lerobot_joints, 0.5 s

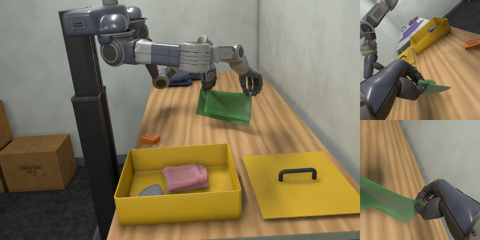R joints 26 86 -99 81 79 -41 14, 572 -4 181, 4 4 -100, 69 72 6, 1, tips 18 44 122, 21 60 125, 4 60 125, -13 56 122, -28 58 110. L joints 51 34 -50 103 79 -103 -59, 392 130 181, 0 -20 -98, 0 98 -20, 1, tips 18 -41 122, 20 -58 125, 4 -57 125, -12 -52 122, -27 -54 109. Torso joints 625. Base. Camera 325 -1381 639, -4 93 -38, 100 1 -8
{"right_j1.pos": 26.2, "right_j2.pos": 86.5, "right_j3.pos": -98.9, "right_j4.pos": 81.0, "right_j5.pos": 78.7, "right_j6.pos": -40.9, "right_j7.pos": 13.9, "right_grip.pos": 2, "right_thumb_x.pos": 17.9, "right_thumb_y.pos": 43.6, "right_thumb_z.pos": 121.6, "right_index_x.pos": 21.3, "right_index_y.pos": 60.0, "right_index_z.pos": 125.1, "right_middle_x.pos": 3.5, "right_middle_y.pos": 60.1, "right_middle_z.pos": 124.6, "right_ring_x.pos": -12.5, "right_ring_y.pos": 55.9, "right_ring_z.pos": 121.8, "right_little_x.pos": -27.8, "right_little_y.pos": 57.9, "right_little_z.pos": 109.5, "left_j1.pos": 50.7, "left_j2.pos": 33.7, "left_j3.pos": -50.2, "left_j4.pos": 102.8, "left_j5.pos": 79.1, "left_j6.pos": -103.3, "left_j7.pos": -58.7, "left_grip.pos": 1, "left_thumb_x.pos": 17.8, "left_thumb_y.pos": -41.3, "left_thumb_z.pos": 122.5, "left_index_x.pos": 20.2, "left_index_y.pos": -58.3, "left_index_z.pos": 125.3, "left_middle_x.pos": 3.6, "left_middle_y.pos": -57.0, "left_middle_z.pos": 124.9, "left_ring_x.pos": -12.2, "left_ring_y.pos": -52.0, "left_ring_z.pos": 121.6, "left_little_x.pos": -27.1, "left_little_y.pos": -54.3, "left_little_z.pos": 109.2, "t1.pos": 625.3, "forward.pos": 0.0, "left.pos": 0.0, "turn_left.pos": 0.0}

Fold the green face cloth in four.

{"right_j1.pos": 20.7, "right_j2.pos": 82.7, "right_j3.pos": -93.3, "right_j4.pos": 69.7, "right_j5.pos": 93.6, "right_j6.pos": -45.4, "right_j7.pos": -14.7, "right_grip.pos": 0, "right_thumb_x.pos": 17.1, "right_thumb_y.pos": 54.8, "right_thumb_z.pos": 116.8, "right_index_x.pos": 20.3, "right_index_y.pos": 50.0, "right_index_z.pos": 121.9, "right_middle_x.pos": 3.8, "right_middle_y.pos": 56.2, "right_middle_z.pos": 122.8, "right_ring_x.pos": -12.5, "right_ring_y.pos": 56.5, "right_ring_z.pos": 121.8, "right_little_x.pos": -27.8, "right_little_y.pos": 58.6, "right_little_z.pos": 109.5, "left_j1.pos": 49.0, "left_j2.pos": 30.7, "left_j3.pos": -52.7, "left_j4.pos": 107.9, "left_j5.pos": 75.3, "left_j6.pos": -102.0, "left_j7.pos": -54.3, "left_grip.pos": 0, "left_thumb_x.pos": 17.1, "left_thumb_y.pos": -55.1, "left_thumb_z.pos": 116.5, "left_index_x.pos": 19.9, "left_index_y.pos": -46.6, "left_index_z.pos": 121.2, "left_middle_x.pos": 4.2, "left_middle_y.pos": -51.8, "left_middle_z.pos": 123.0, "left_ring_x.pos": -12.2, "left_ring_y.pos": -51.9, "left_ring_z.pos": 121.7, "left_little_x.pos": -27.1, "left_little_y.pos": -53.3, "left_little_z.pos": 109.2, "t1.pos": 627.4, "forward.pos": -0.1, "left.pos": 0.0, "turn_left.pos": 0.0}
